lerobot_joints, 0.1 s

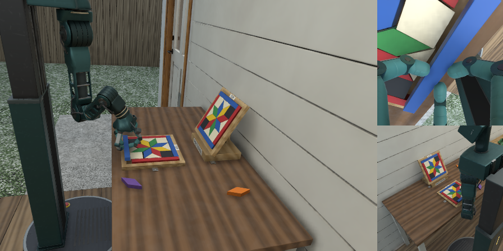R joints 61 -6 135 33 -106 137, 247 -196 858, -5 1 -100, -100 4 5, 26, tips 0 -24 136, 17 10 135, -17 10 134. Torso joints 662. Base. Camera 170 -1185 1431, 31 85 -42, 95 -30 9
{"j1.pos": 61.3, "j2.pos": -6.0, "j3.pos": 135.3, "j4.pos": 33.0, "j5.pos": -105.5, "j6.pos": 137.0, "grip.pos": 17, "thumb_x.pos": 0.0, "thumb_y.pos": -24.1, "thumb_z.pos": 135.9, "index_x.pos": 17.2, "index_y.pos": 9.9, "index_z.pos": 134.7, "middle_x.pos": -17.0, "middle_y.pos": 9.8, "middle_z.pos": 134.4, "t1.pos": 661.8, "forward.pos": 0.0, "left.pos": 0.0, "turn_left.pos": 0.0}

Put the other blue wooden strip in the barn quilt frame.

{"j1.pos": 60.9, "j2.pos": -6.4, "j3.pos": 133.6, "j4.pos": 32.3, "j5.pos": -104.5, "j6.pos": 135.9, "grip.pos": 8, "thumb_x.pos": 0.0, "thumb_y.pos": -18.5, "thumb_z.pos": 133.2, "index_x.pos": 14.2, "index_y.pos": 6.9, "index_z.pos": 132.7, "middle_x.pos": -15.0, "middle_y.pos": 7.8, "middle_z.pos": 133.4, "t1.pos": 661.8, "forward.pos": 0.0, "left.pos": 0.0, "turn_left.pos": 0.0}
